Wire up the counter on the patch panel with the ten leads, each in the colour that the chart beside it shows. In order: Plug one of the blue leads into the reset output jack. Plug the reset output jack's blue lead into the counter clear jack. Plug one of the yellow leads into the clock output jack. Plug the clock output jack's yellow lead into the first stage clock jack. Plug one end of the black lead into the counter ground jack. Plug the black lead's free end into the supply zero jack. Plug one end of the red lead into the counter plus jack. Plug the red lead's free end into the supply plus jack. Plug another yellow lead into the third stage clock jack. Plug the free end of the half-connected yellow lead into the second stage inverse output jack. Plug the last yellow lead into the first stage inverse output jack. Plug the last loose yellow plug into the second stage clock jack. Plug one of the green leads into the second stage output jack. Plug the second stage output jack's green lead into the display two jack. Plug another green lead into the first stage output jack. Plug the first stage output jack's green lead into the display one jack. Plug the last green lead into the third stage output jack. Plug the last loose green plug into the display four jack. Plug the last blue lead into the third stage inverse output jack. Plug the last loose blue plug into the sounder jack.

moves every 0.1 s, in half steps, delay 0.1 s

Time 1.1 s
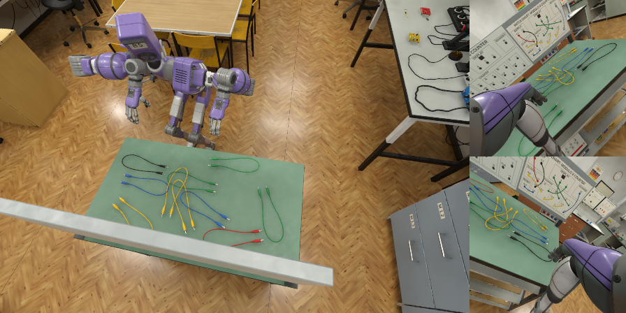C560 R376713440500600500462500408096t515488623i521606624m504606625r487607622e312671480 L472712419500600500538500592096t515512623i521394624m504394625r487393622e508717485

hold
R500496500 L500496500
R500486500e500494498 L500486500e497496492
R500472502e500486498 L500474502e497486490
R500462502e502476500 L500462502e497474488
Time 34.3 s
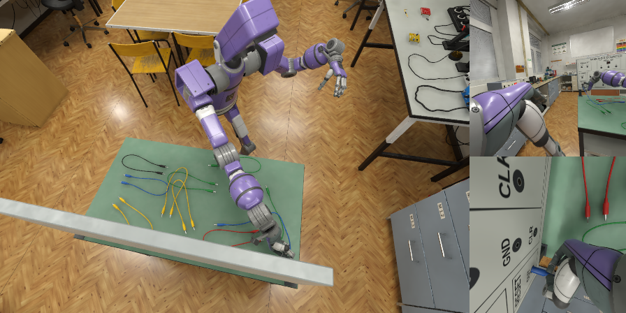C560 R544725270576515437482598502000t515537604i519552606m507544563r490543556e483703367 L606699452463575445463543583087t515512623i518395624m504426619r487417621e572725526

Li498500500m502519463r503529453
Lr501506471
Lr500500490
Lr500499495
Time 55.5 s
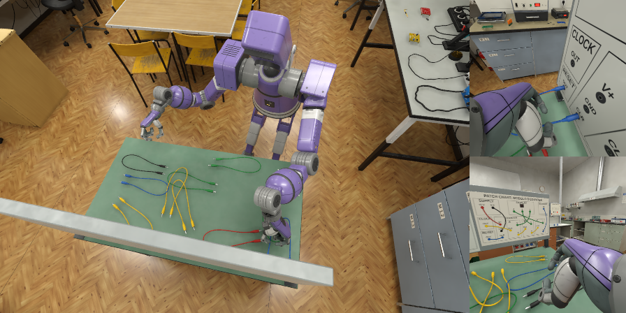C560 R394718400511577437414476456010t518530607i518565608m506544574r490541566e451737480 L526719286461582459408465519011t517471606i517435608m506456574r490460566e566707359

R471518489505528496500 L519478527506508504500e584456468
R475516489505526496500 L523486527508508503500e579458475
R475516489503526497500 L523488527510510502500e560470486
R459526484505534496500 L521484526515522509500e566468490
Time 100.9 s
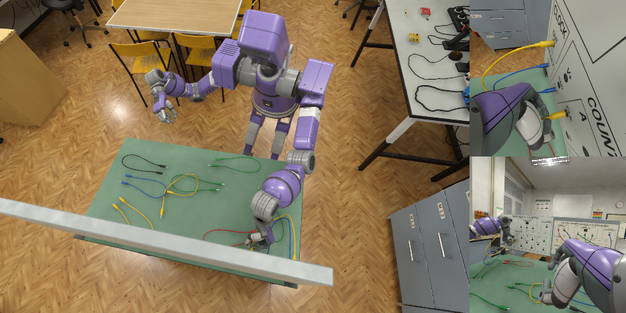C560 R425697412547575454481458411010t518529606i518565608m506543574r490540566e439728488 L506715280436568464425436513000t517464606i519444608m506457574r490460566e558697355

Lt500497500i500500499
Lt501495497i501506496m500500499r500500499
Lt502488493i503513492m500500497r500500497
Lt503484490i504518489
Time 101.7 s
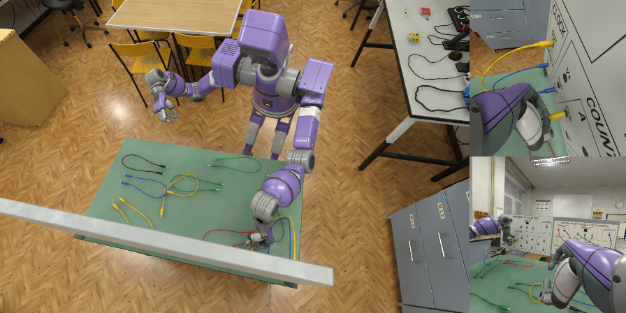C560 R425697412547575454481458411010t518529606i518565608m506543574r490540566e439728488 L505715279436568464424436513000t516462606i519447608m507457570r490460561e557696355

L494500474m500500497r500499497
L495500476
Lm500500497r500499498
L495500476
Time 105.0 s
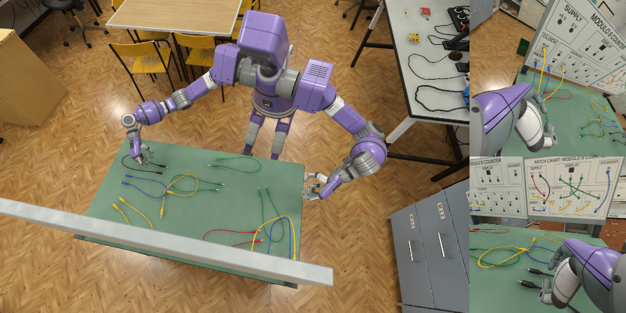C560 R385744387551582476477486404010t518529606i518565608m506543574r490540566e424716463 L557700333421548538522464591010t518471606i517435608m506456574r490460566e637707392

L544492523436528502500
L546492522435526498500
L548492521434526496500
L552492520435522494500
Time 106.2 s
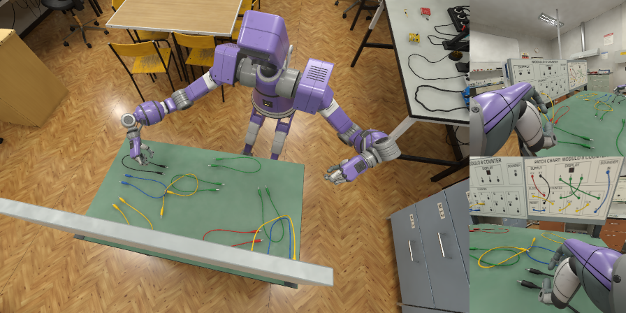C560 R385743387551583476477486404010t518529606i518565608m506543574r490540566e424716463 L579697341435575507556542572010t518471606i517435608m506456574r490460566e630724405

R545532487
R537532489
R523528493
R513526496
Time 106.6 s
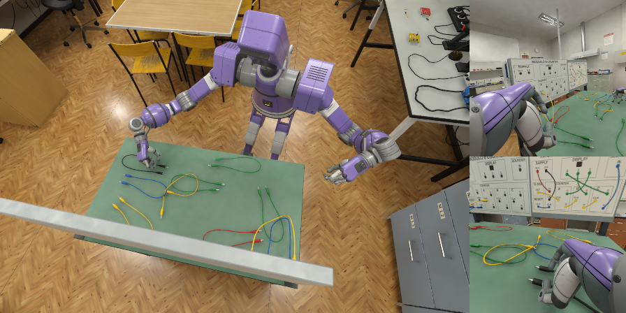C560 R393749385551583476477486404010t518529606i518565608m506543574r490540566e429722466 L579697341435575507556542572010t518471606i517435608m506456574r490460566e630724405

R504520498
R501518502t500502500i500497500
R500514500t500504500i501495500
R500512500t500504500i501495500
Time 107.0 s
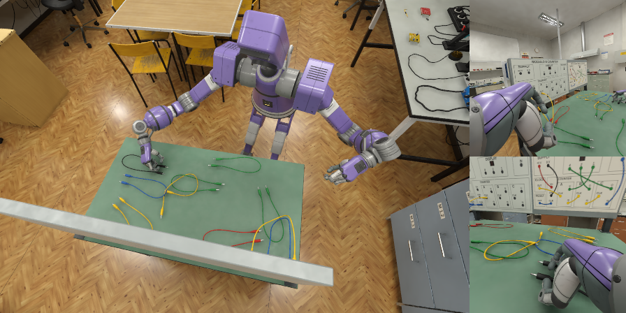C560 R395754385551583476477486404009t518529606i518565608m506543574r490540566e430724466 L579697341435575507556542572010t518471606i517435608m506456574r490460566e630724405

Rt500503500i501494500
Rt500502500i500495500
R500502500t500502500i500495500
R500504500t500502500i501494500
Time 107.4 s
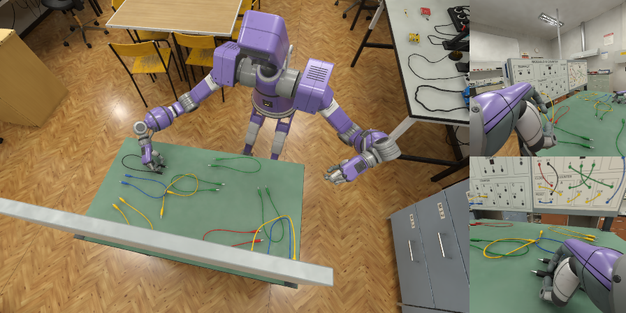C560 R395755385551583476477486404002t518534606i519558608m506543574r490540566e431724466 L579697341435575507556542572010t518471606i517435608m506456574r490460566e630724405

R500506500t500498500i500499499
Rt500505497i501493496m500500499r500500498
R501498502t501512494i502488492m500500497r500500497
R501490502t501516492i503484490
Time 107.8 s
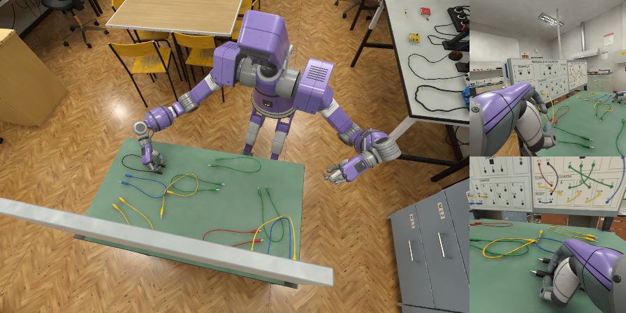C560 R395756384551583476477486404001t518534606i519556608m506543574r490540566e431724465 L579697341435575507556542572010t518471606i517435608m506456574r490460566e630724405

R500490500t501514493i503486491m500500497r500500497
Rt501509495i501490494m500500497r500500497
Rt501507496i501492495m500500497
Rt500507496m500500497r500500497
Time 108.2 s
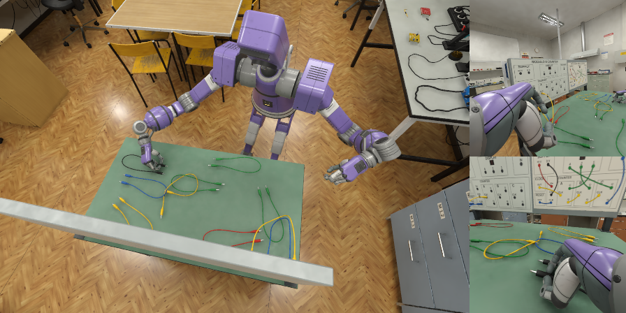C560 R395754385551583476477486404000t518534607i519556609m506543570r490540562e430724466 L579697341435575507556542572010t518471606i517435608m506456574r490460566e630724405

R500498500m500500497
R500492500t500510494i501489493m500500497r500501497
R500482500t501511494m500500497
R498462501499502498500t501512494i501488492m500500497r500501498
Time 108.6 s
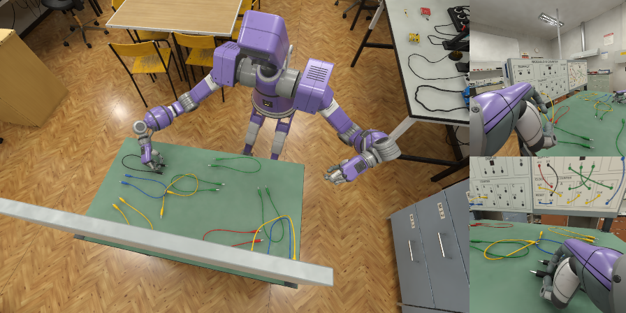C560 R395754385551583476477486404000t518534606i520556609m506543566r490540559e430724466 L579697341435575507556542572010t518471606i517435608m506456574r490460566e630724405

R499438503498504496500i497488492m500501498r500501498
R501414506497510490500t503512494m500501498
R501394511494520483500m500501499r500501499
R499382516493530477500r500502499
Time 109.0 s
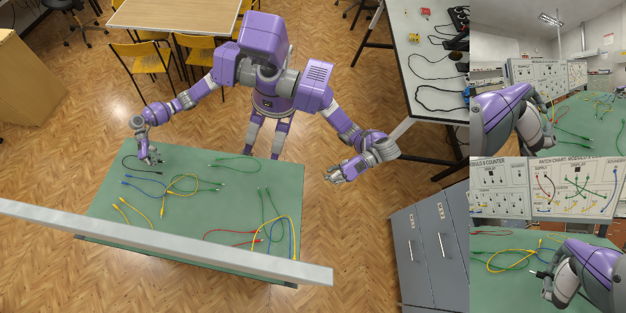C560 R395741385553581473473486405001t517534607i519555609m506544563r490542556e428722468 L579697341435575507556542572010t518471606i517435608m506456574r490460566e630724405

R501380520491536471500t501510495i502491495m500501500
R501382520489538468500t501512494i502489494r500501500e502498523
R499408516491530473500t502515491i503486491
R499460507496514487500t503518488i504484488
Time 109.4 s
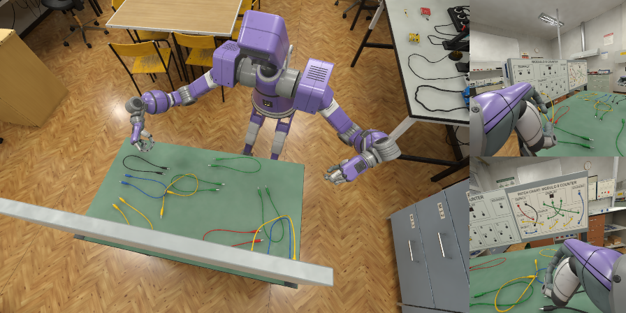C560 R395715388558567454447488416000t518539605i520550606m506545563r490543555e428720475 L579697341435575507556542572010t518471606i517435608m506456574r490460566e630724405

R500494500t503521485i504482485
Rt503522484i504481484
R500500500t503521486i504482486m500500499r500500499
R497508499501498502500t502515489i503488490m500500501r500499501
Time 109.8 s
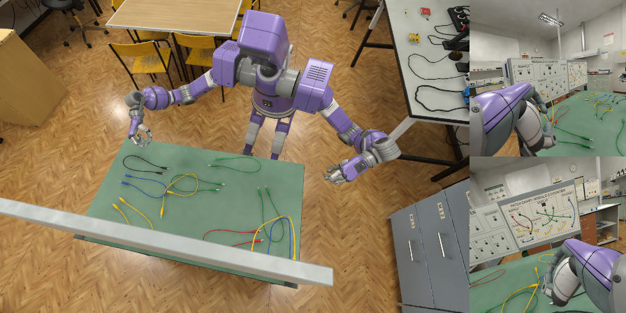C560 R395709389559563449441490420000t518540606i520550607m506545563r490543556e428720475 L579697341435575507556542572010t518471606i517435608m506456574r490460566e630724405

R496520497499492503500t501502497i501501497m500501504r500498505
R492536493501482506500t500490501i499514501m500499509r500496507
R489554490501474511500t500487503i498516502m500498509r500497507
R485568487502466514500t499488503m500499507r500499506
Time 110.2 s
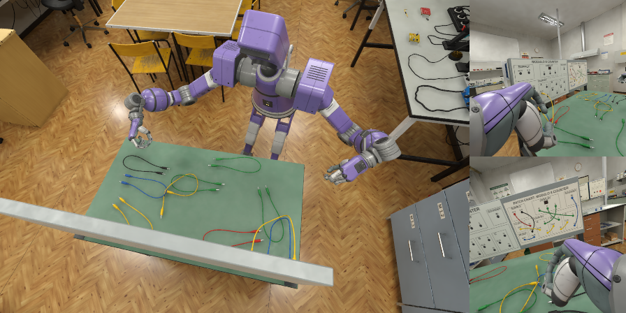C560 R394714388561564453447489416000t518539604i520553605m506545567r490541560e427720474 L579697341435575507556542572010t518471606i517435608m506456574r490460566e630724405

R486580485505464520500t499495500m500499504
R483588484506470526500m500500502
R483592484507480528500i500499500
R487580486507490523500
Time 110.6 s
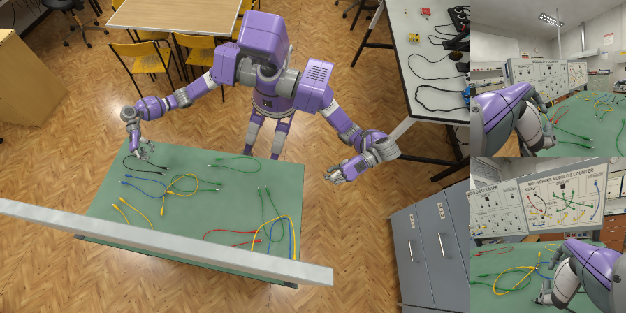C560 R391730386560574470471485406011t517528606i518566608m506543574r490540566e425717466 L579697341435575507556542572010t518471606i517435608m506456574r490460566e630724405

R491554491505496515500
R496530497504500509500t501501500
R497510499
hold
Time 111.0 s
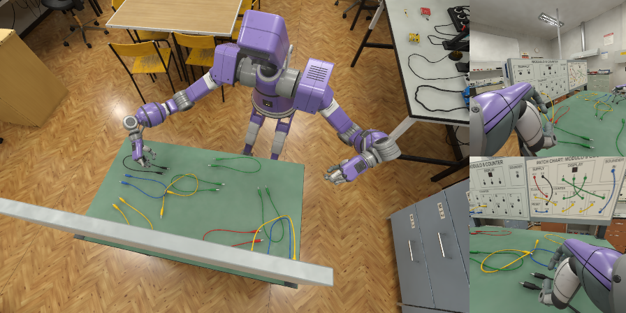C560 R389743384552582476477486404011t517529606i518565608m506544574r490540566e425717462 L579697341435575507556542572010t518471606i517435608m506456574r490460566e630724405

R500500500
hold
R516508497
R536518492500498500500
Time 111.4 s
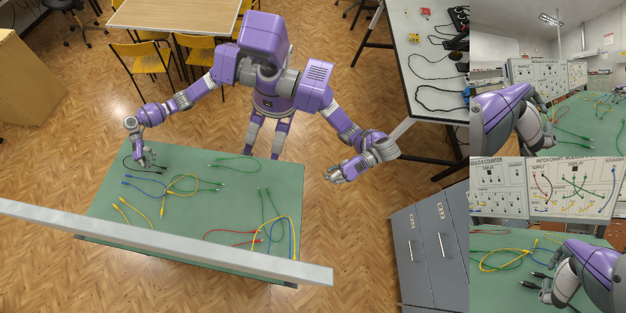C560 R389744384552582476477486404010t518529606i518565608m506544574r490540566e425717462 L579697341435575507556542572010t518471606i517435608m506456574r490460566e630724405

R542526491
R540530490
R525528492
R513526496
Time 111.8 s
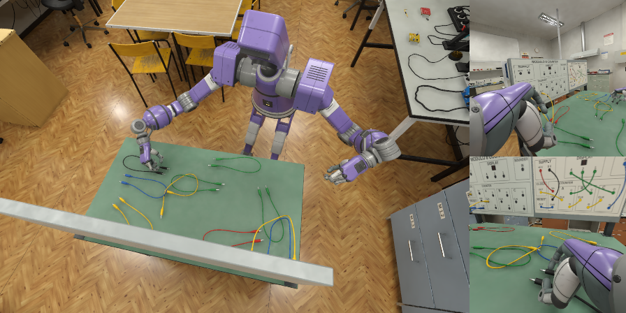C560 R397749382552582476478486404010t518529606i518565608m506544574r490540566e429723465 L579697341435575507556542572010t518471606i517435608m506456574r490460566e630724405

R505522497
R502518499t500501500i500498499
R500514500t499504500i500495500
R498512501i500495500
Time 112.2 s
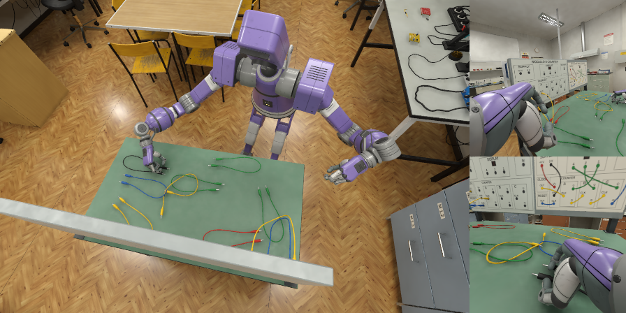C560 R398754382552582476478486404009t518530606i518564608m506544574r490540566e431725465 L579697341435575507556542572010t518471606i517435608m506456574r490460566e630724405

R500508500t500504500i501495500
R500504500i500495500
Ri500495500
R500506500t500502500i500495500
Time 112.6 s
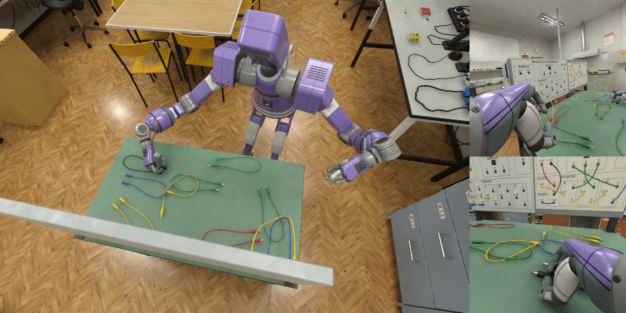C560 R398755382552582476478486404001t518534606i518558608m506543574r490540566e431725465 L579697341435575507556542572010t518471606i517435608m506456574r490460566e630724405

R500508500t500499499i500499499
Rt500506496i501494496m500500498r500500499
R501502502t501513493i502488492m500500497r500500497
R502492499t502516492i503485492m500500497
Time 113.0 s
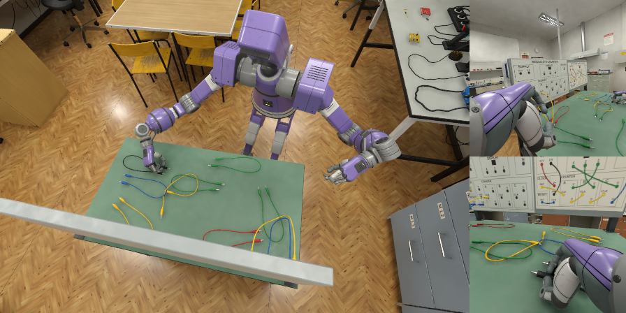C560 R398755382552582476478485404001t518534606i519556607m506544573r490540565e432725465 L579697341435575507556542572010t518471606i517435608m506456574r490460566e630724405

R502490499t502515492i502486492m500500497r500500497
R500492500t501510495i499491495m500500497r500500497
Rt501507496i500493495m500500497
Rm500500497r500500497
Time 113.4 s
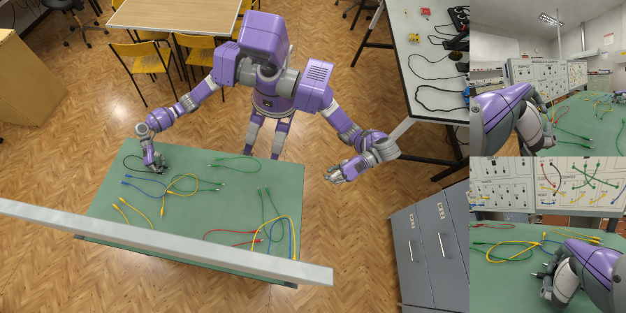C560 R398754382552582476478486404001t517534607i520556609m506544569r490540561e431725465 L579697341435575507556542572010t518471606i517435608m506456574r490460566e630724405

Rt501508496i500492495m500500497r500501497
R500490500t501509495m500500497
R500478500i502491494m500500497r500501498
R499456503499502498500m500500497r500501498
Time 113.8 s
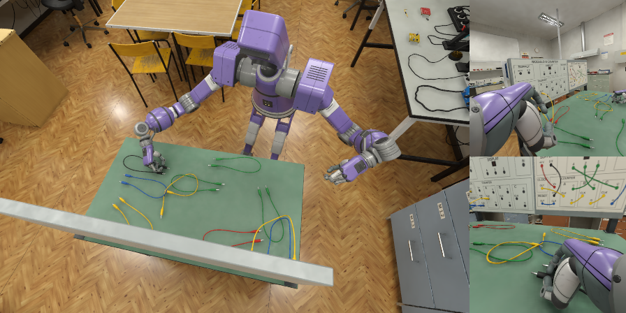C560 R398752382552582476478486404001t517534607i518556609m506544566r490541558e431725465 L579697341435575507556542572010t518471606i517435608m506456574r490460566e630724405

R496432506498504496500m500501498
R494408514497512490500r500501499
R489392523494522483500
R487382528492532475500
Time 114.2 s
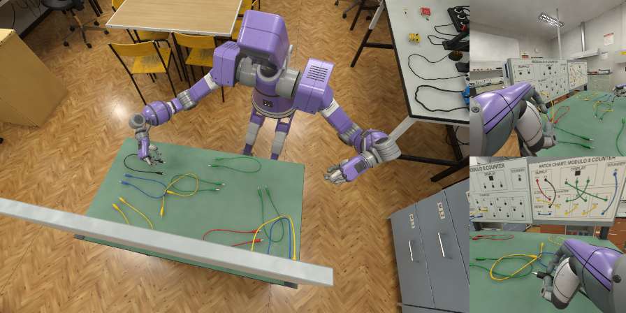C560 R397733384555578469468486406001t517534607i519556608m506545563r490542556e428721470 L579697341435575507556542572010t518471606i517435608m506456574r490460566e630724405

R488382530490538469500t501511494i502489493r500501500
R490382529489540468500t501513493i502487492
R491380527488542466500i503487492
R495380522489540468500t501510495i501490494m500501499r500500499
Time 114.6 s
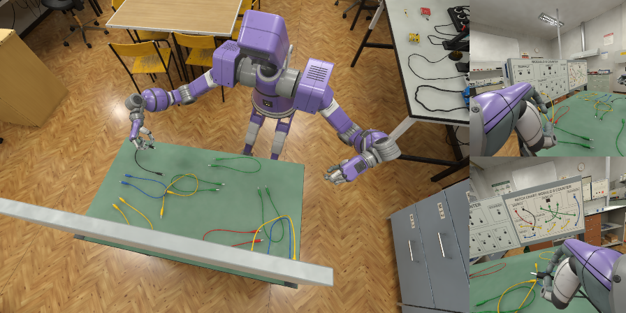C560 R395710389559564451443489419001t517534607i520556608m506545563r490543556e428720476 L579697341435575507556542572010t518471606i517435608m506456574r490460566e630724405

R501382520491536471500t501512494i500489493e488484508
R502380517492528475500t502514492i503487491
R503378512495522480500t502516490i502485489
R504376509497512488500t503517489i500485489
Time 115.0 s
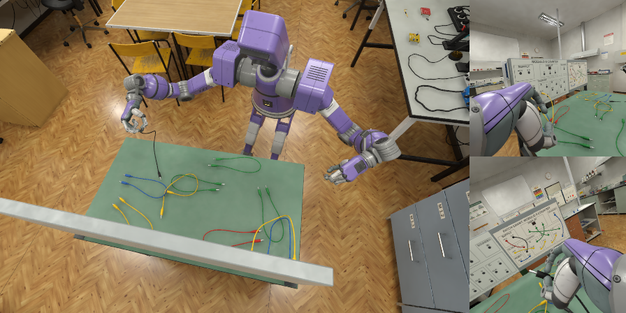C560 R394681393555548432423499437001t516534607i521555609m506546562r490543555e423713478 L579697341435575507556542572010t518471606i517435608m506456574r490460566e630724405

R506378508497504495500t504519488i502483487
R506374508
R507380505t504520487
R507386505t504520486
